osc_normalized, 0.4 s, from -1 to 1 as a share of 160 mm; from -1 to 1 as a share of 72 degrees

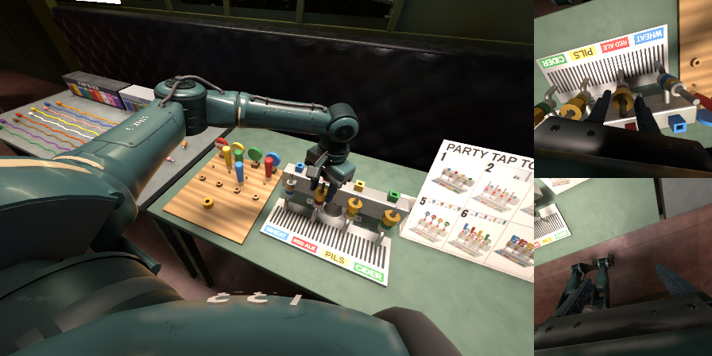R 309 -368 384, 0 0 -100, 0 -100 0, 110. L 499 117 150, 0 0 -100, 35 94 0, 42. Base. Head 32 45. Camera 98 43 583, 60 37 -71, 52 -85 0

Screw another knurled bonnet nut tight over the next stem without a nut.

[0.000, 0.000, 0.000, 0.000, 0.000, 0.000, -1.00, 0.000, 0.000, 0.000, 0.000, 0.000, 0.654, 0.24, 0.000, 0.000, 0.000, 0.000, 0.000]
